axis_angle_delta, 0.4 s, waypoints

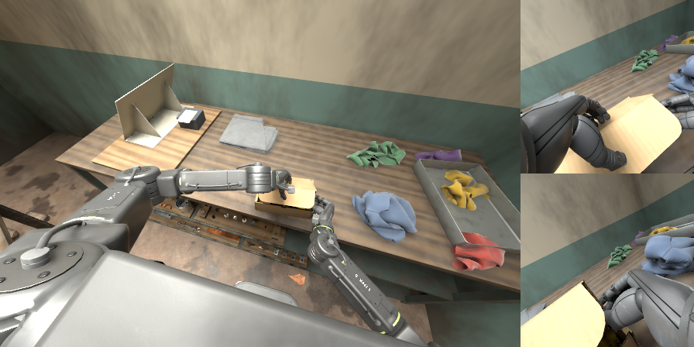R 484 -97 911, 74 56 -38, 61 -80 0, 5, tips 12 28 105, 18 47 107, 4 45 105, -11 44 102, -22 40 92. L 468 11 962, -1 -34 -94, -100 6 -1, 56, tips 12 -5 104, 18 -73 105, 4 -75 105, -11 -74 102, -23 -75 91. Base. Head 15 53. Camera 126 19 1488, 59 15 -80, 25 -97 0

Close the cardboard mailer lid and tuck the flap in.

right position: -4.6 -1.9 1.2; rotation: -0.99 -0.10 0.03 3.9; gripper: 2.0; thumb: 0.0 -0.8 0.0; index: 0.0 1.1 -0.1; middle: 0.0 1.0 0.0; ring: 0.0 1.0 0.0; little: 0.0 1.3 0.0
left position: -0.1 0.0 -0.1; rotation: -0.73 0.68 -0.10 0.5; gripper: 5.3; thumb: 0.0 0.0 0.0; middle: 0.0 0.5 0.0; ring: 0.0 0.1 0.0; little: 0.0 0.0 0.0
base: 0.0 0.0 0.0
